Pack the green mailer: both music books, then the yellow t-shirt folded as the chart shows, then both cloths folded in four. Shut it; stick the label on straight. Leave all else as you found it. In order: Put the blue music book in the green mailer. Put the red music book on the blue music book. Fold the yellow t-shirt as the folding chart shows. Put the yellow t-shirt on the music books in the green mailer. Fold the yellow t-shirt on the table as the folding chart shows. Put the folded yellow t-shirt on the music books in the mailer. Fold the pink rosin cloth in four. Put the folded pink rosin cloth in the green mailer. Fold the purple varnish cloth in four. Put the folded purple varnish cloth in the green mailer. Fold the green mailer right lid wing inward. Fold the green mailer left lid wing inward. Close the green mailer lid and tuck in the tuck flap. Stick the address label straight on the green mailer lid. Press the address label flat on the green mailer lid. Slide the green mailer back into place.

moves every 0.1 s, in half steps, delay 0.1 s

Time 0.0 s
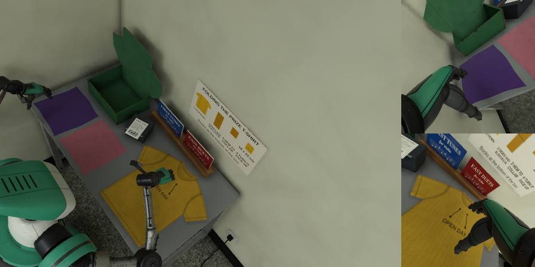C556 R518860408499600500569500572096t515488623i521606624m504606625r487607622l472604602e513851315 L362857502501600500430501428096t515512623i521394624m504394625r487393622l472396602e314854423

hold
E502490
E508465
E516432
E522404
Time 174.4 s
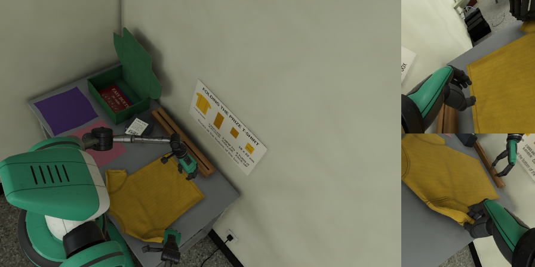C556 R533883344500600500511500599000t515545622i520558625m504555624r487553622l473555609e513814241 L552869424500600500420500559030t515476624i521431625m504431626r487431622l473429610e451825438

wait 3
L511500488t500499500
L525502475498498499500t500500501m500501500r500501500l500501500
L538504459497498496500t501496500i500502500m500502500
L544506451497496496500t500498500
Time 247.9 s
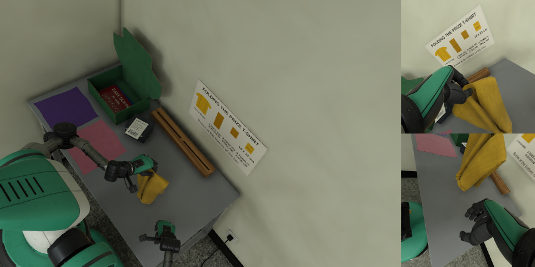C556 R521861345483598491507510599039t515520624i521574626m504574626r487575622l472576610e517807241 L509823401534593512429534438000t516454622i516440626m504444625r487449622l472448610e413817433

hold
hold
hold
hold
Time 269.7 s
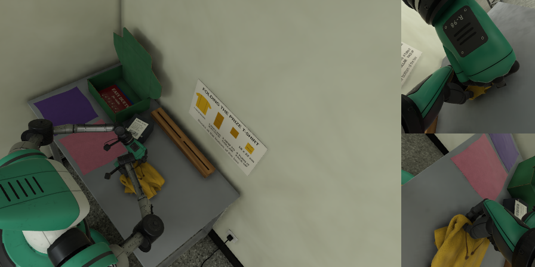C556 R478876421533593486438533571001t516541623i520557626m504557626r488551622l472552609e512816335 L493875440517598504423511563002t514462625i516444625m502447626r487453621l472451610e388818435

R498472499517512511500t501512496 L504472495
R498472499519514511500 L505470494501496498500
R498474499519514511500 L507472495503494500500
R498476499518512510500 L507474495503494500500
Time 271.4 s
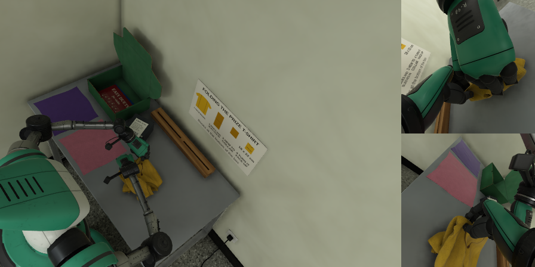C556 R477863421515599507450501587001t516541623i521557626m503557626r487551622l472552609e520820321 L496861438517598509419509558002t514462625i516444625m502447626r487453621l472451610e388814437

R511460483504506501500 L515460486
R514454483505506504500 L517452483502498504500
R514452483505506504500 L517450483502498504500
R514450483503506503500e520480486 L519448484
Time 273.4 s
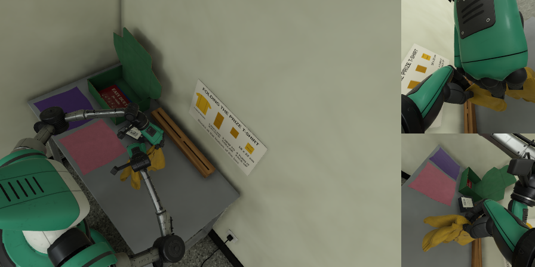C556 R489825416516598513459494591001t515541623i521556626m503557626r487551623l472552609e529806318 L509823434516598513416506554002t514462625i516444625m502447626r487453621l472451610e403803441

hold
hold
hold
hold
hold
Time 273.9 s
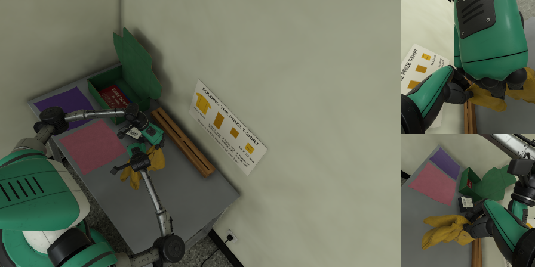C556 R489825416516598513459494591001t515541623i521556626m503557626r487551623l472552609e529806318 L509823434516598513416506554002t514462625i516444625m502447626r487453621l472451610e403803441

hold
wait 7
R503492505 L503492505
R508486512 L507486514
R512480520 L512478520
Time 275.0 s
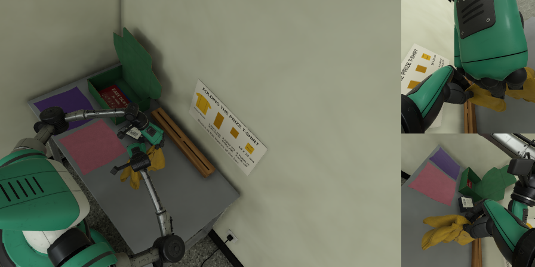C556 R490824417516598513459494591001t515541623i521556626m503557626r487551623l472552609e529805319 L510822435516598514416506554002t514462625i516444625m502447626r487453621l472451610e404802441

R513476524t502516493i499488495m501494497 L515474526
R518470528t502519492i499486495m501493497 L517466530
R518468531t502522490i498484494m501492496 L518464531
R521466534t503525488i498483493m500491496 L520462532
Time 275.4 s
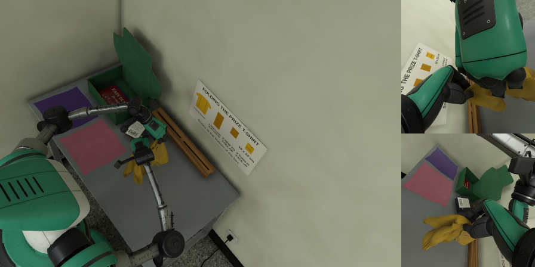C556 R493819423516598513459494591000t516541623i522556626m504557626r487551623l472552609e528801323 L513817441516598513416506554002t514462625i516444625m502447626r487453621l472451610e409799441

R520468535t503528486i498481491m500490495r500498499 L520462535
R520468535t504529485i500480491m501489495 L520462535
R520468532 L520464532
R518470528t506529485 L517466530
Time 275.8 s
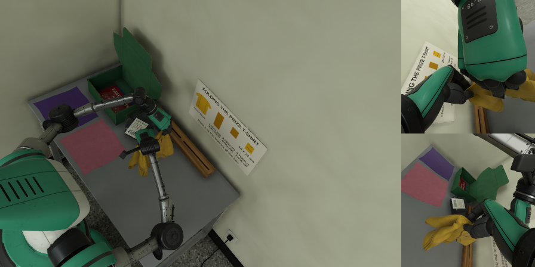C556 R497813430516598513459494591000t513542623i516557626m504557626r487551622l472552609e526796329 L517809448516598513416506554002t514462625i516444625m502447626r487453621l472451610e416794440

R516474524501502498500 L515470526
R510480519 L512478520
R507486514 L507484514
L505490507
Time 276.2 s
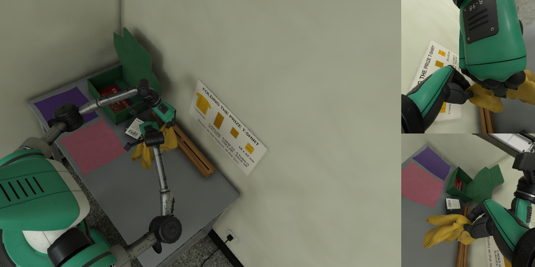C556 R500808435516598513459494591000t513542623i516557626m504557626r487551622l472552609e524793333 L519804453516598513416506554002t514462625i516444625m502447626r487453621l472451610e421791439

hold
Rt505526487i503481492m500490495
Rt504519492i504485494m500492496
Rt503512496i504489497m500494498
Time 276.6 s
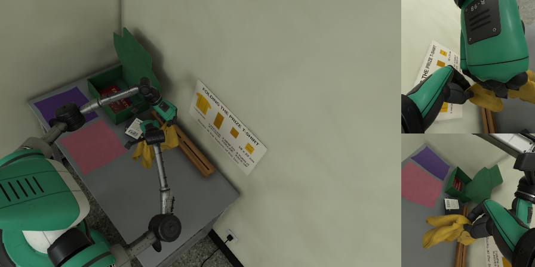C556 R500808436516598513459494591000t513542623i516557626m504557626r487551622l472552609e524793333 L520803453516598513416506554002t514462625i516444625m502447626r487453621l472451610e421790439

L497500500500498500500
Rt502513495l500499500
Rt502514495i500488496m500494497r501497499 L500498500e510512495
Le520524488
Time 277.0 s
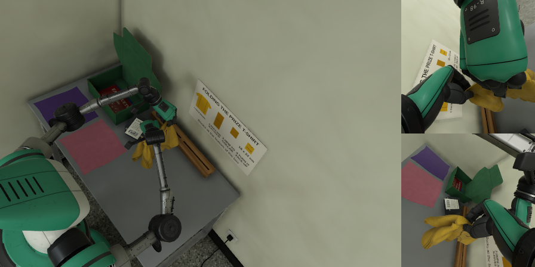C556 R500808436516598513459494591001t515541624i520556626m504556626r487551622l472551609e524793333 L520803453516598514415506553002t514462625i516444625m502447626r487453621l472451610e421791439

L501500498e524532484
Le527532481
R500498500 Le528530479
Rm501494497
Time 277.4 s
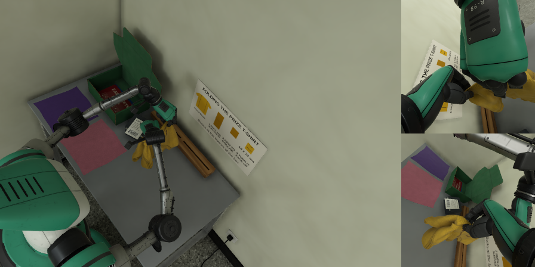C556 R501808436516598513459494591001t515540624i521555626m503556626r488550622l472551609e524793333 L520803453516598513416507553002t514462625i516444625m502447626r487453621l472451610e426798435

Le512508492
hold
hold
hold
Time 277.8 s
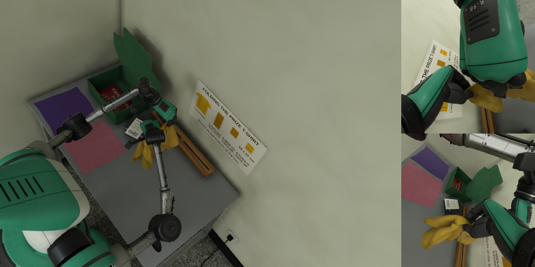C556 R500808436516598513459494591001t515540624i521556626m504556626r488550622l472551609e524793333 L520803453516598514416506553002t514462625i516444625m502447626r487453621l472451610e428799434

hold
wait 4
B501504500
B502511500
B503520499
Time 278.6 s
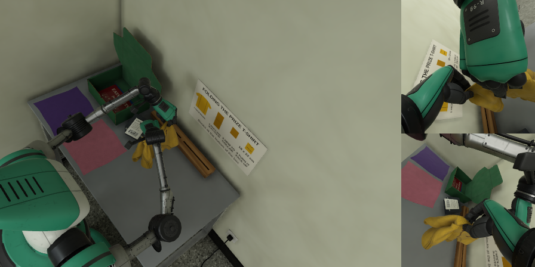C556 R500808437516598514459494591001t515540624i521556626m504556626r488550622l472551609e523793335 L519803454516598514415506553002t514462625i516444625m502447626r487453621l472451610e427799436

B504528500
B506537500
B507545500
B508552500
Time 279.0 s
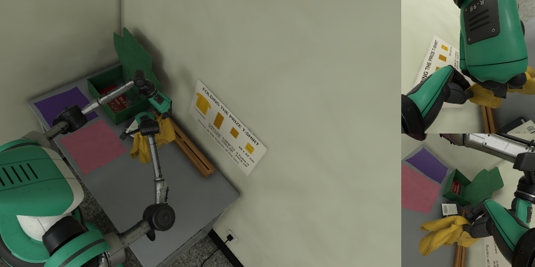C556 R492808449516598514459494591001t515540624i521556626m504556626r488550622l472551609e515793347 L511803467516598514416506553002t514462625i516444625m502447626r487453621l472451610e419799448

B509557500
B510562500
B510565500
B510567500
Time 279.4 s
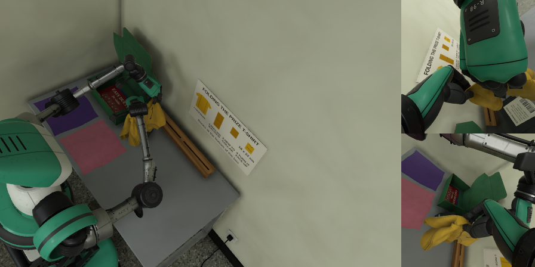C556 R478808471516598513459494591001t515540624i521556626m504556626r488550622l472551609e501793368 L498803489516598514416506553002t514462625i516444625m502447626r487453621l472451610e405799470

B510567500
B510567500
B510564500
B510561500
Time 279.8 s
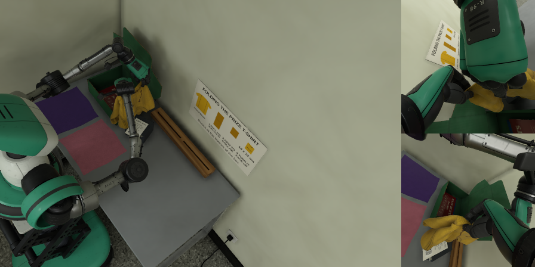C556 R461808498516598513459494591001t515540624i521556626m504556626r488550622l472551609e486793392 L481803515516598514416506553002t514462625i516444625m502447626r487453621l472451610e390799493

B509556500
B508551500
B506543500
B505535500
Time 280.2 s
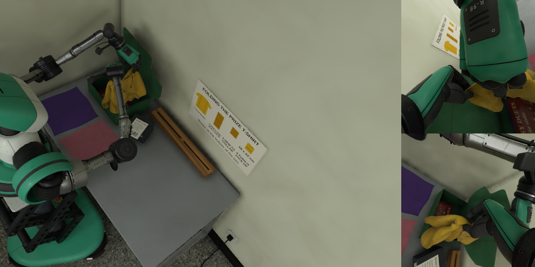C556 R452808514516598513459495591001t515540624i521556626m504556626r488550622l472551609e475793410 L471803531516598513416507553002t514462625i516444625m502447626r487453621l472451610e379799512

B504527500
R504498493502500501500 B503518500
B501509500
hold
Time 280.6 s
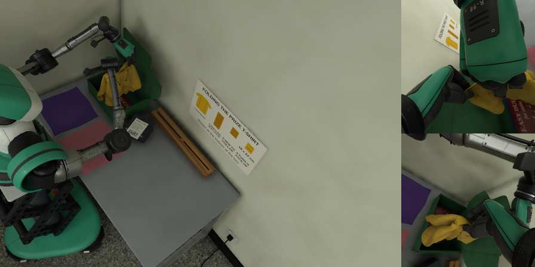C556 R447808521516598513459494591001t515540624i521556626m504556626r488550622l472551609e471793417 L466803538516598513416507553002t514462625i516444625m502447626r487453621l472451610e374799519

hold
hold
hold
hold
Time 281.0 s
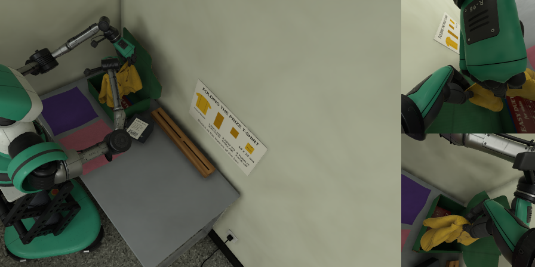C556 R447808520516598514459494591001t515540624i521556626m504556626r488550622l472551609e471793417 L467803537516598514416506553002t514462625i516444625m502447626r487453621l472451610e374799519

hold
hold
hold
hold
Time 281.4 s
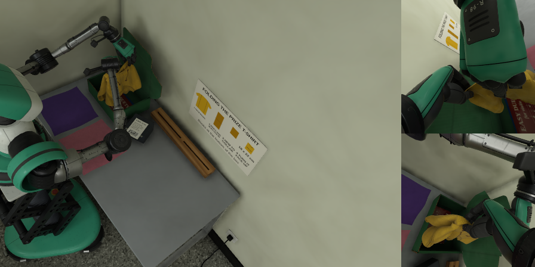C556 R447808520516598514459494591001t515540624i521556626m504556626r488550622l472551609e471793417 L467803538516598514416506553002t514462625i516444625m502447626r487453621l472451610e374799519

hold
hold
hold
hold
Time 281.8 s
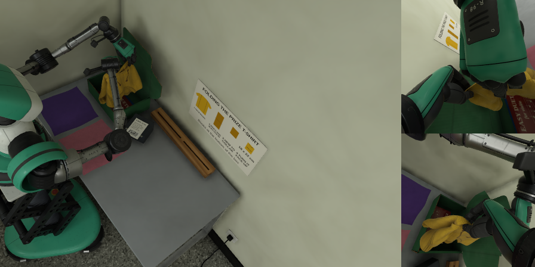C556 R447808520516598514459494591001t515540624i521556626m504556626r488550622l472551609e471793417 L467803538516598514416506553002t514462625i516444625m502447626r487453621l472451610e374799519

hold
hold
hold
hold
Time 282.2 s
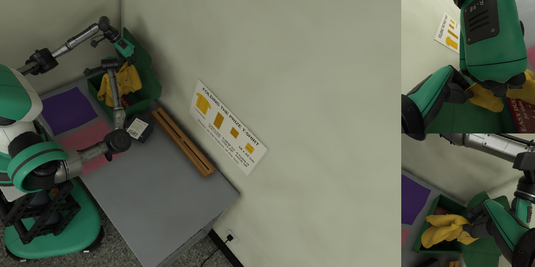C556 R447808520516598514459494591001t515540624i521556626m504556626r488550622l472551609e471793417 L467803538516598514416506553002t514462625i516444625m502447626r487453621l472451610e374799519

hold
hold
hold
hold
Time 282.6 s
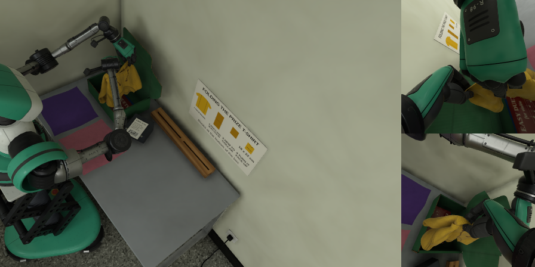C556 R447808520516598514459494591001t515540624i521556626m504556626r488550622l472551609e471793417 L467803538516598514416506553002t514462625i516444625m502447626r487453621l472451610e374799519

hold
hold
hold
hold
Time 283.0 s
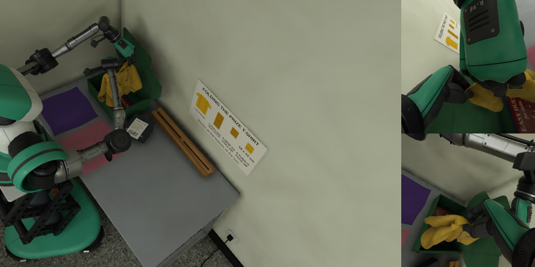C556 R447808520516598514459494591001t515540624i521556626m504556626r488550622l472551609e471793417 L467803538516598514416506553002t514462625i516444625m502447626r487453621l472451610e374799519

hold
hold
hold
hold
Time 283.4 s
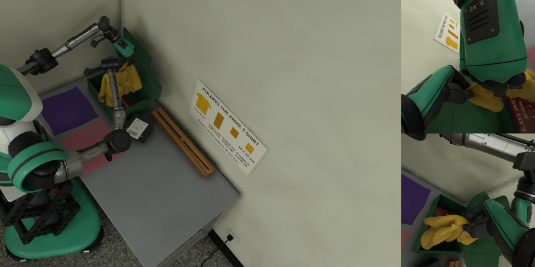C556 R447808520516598514459494591001t515540624i521556626m504556626r488550622l472551609e471793417 L467803538516598514416506553002t514462625i516444625m502447626r487453621l472451610e374799519

hold
hold
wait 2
R500498500
R505500504 L505498504
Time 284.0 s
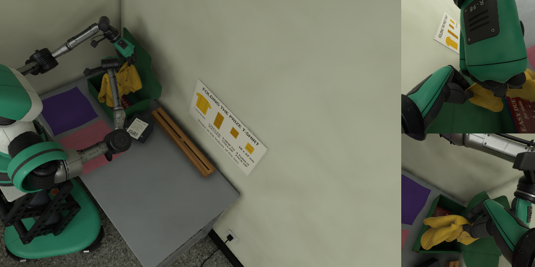C556 R447808520516598514459494591001t515540624i521556626m504556626r488550622l472551609e471793417 L467803538516598514416506553002t514462625i516444625m502447626r487453621l472451610e374799519

R508500509 L509496508
R511500515 L517494511
R513498519t502518493i499487495m500493497 L520492514
R514500520t502521491i499485494m500492496 L520494517
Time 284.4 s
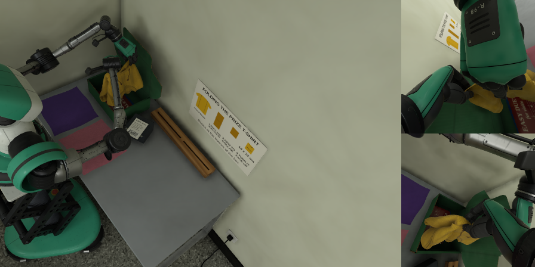C556 R449808522516598514459494591001t515540624i521556626m504556626r488549622l472551609e469792419 L469802539516598514416506553002t514462625i516444625m502447626r487453621l472451610e377796518

R514500517498500499500t503524489i498484493m500491496 L518492516
R511500515t503527487i498482492m501490495 L515494513
R508500512t504530485i498480491m501489495 L512496508
R505508507t505531484 L506504505
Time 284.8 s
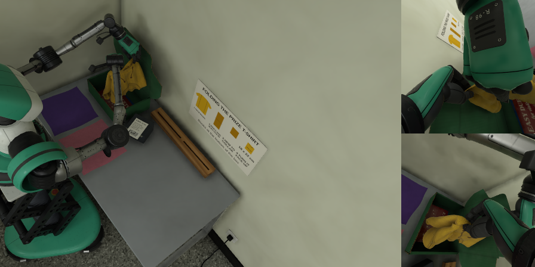C556 R452808526516598513459495591000t515541624i521556626m504556626r488549622l472551609e467791422 L473801542516598513416506553002t514462625i516444625m502447626r487453621l472451610e381792516

R502516501 L502512501
R500526497i496480491m501488494l500499500 L500524500
R500528497t503529486i496481492m501489495 L500528500
R501530498t502524489i496484493m501490495 L501530498
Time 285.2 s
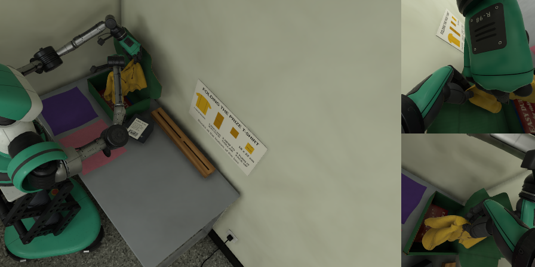C556 R453812527516598513459495591000t516541624i525554626m503557626r488549622l472550609e467793421 L473805543516598514416506553002t514462625i516444625m502447626r487453621l472451610e380794516

R501532498t502517494i494491496m501492497 L500530497
R501532496t504516493i493492496m501492496 L501530496
R502530494t504513495i496492497m501493497 L504530495
R502528494r500498500 L504526495
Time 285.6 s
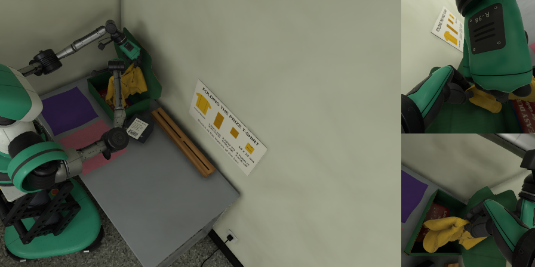C556 R453819526516598513459495591000t511543623i522554626m503556626r488549622l472550609e468797419 L473811542516598514415506553002t514462625i516444625m502447626r487453621l472451610e379798516

R504526495 L504524495
R501520496 L501518496
R501512496 L501512496
R500506497 L501506498
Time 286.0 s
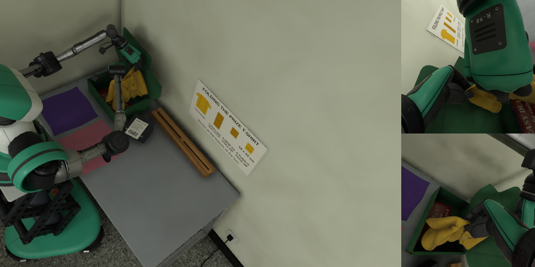C556 R454823525516598513459495591000t511542623i522553626m503556626r487548622l472550609e468799418 L474816541516598514416506553002t514462625i516444625m502447626r487453621l472451610e379801515

hold
R500500500 L500498500
hold
hold
hold
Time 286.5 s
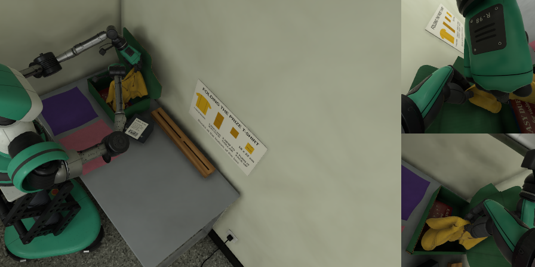C556 R454824525516598513459495591000t511542623i522553626m503556626r487548622l472550609e468799418 L474817541516598514416506553002t514462625i516444625m502447626r487453621l472451610e379801515

hold
hold
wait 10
R500508497 L501506498
R500516497 L501514498
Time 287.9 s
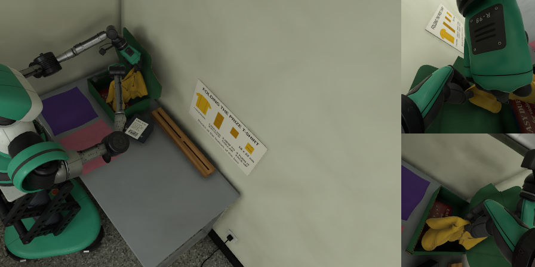C556 R454824525516598513459495591000t511542623i522553626m503556626r487548622l472550609e468800418 L474817541516598514415506553002t514462625i516444625m502447626r487453621l472451610e379801515

R503522497t505515495i499490496m501493497 L503522497
R504524495t505514495 L504524495
R505524491t506517493i498489495 L505524491
R506522490t505514495i498490496 L506520490
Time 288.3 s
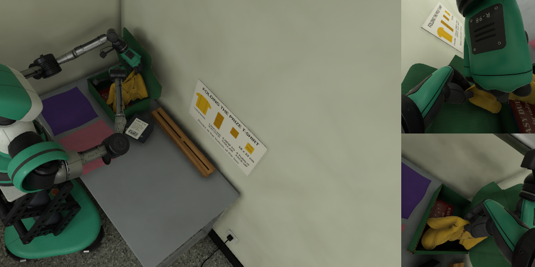C556 R455829524516598513459495591000t511542623i522553626m503556626r487548622l472550609e468802416 L475822540516598513416506553002t514462625i516444625m502447626r487453621l472451610e379804515

R511518483 L513518485
R517514477 L518516479
R521512473 L522514474
R523510473e517504470 L523510473
